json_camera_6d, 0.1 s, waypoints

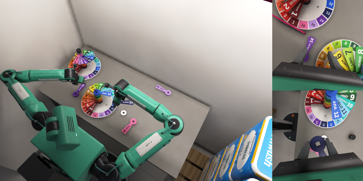R -135 76 1310, -24 47 85, 23 -82 52, 48. L -434 -66 1518, 8 20 98, 97 20 -12, 64. Base. Camera 1371, -1 -54 -84
{"right": {"position": [-0.135, 0.076, 1.310], "rotation": [-0.942, -0.325, -0.087, 0.234, -0.818, 0.525], "gripper": 0.048}, "left": {"position": [-0.434, -0.066, 1.518], "rotation": [0.215, -0.960, 0.182, 0.973, 0.195, -0.121], "gripper": 0.064}, "base": [0.000, 0.000, 0.000]}

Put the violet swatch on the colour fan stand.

{"right": {"position": [-0.195, 0.018, 1.312], "rotation": [-0.847, -0.530, 0.037, 0.483, -0.740, 0.467], "gripper": 0.042}, "left": {"position": [-0.474, -0.028, 1.541], "rotation": [0.530, -0.828, 0.183, 0.834, 0.470, -0.289], "gripper": 0.064}, "base": [0.000, -0.001, 0.000]}
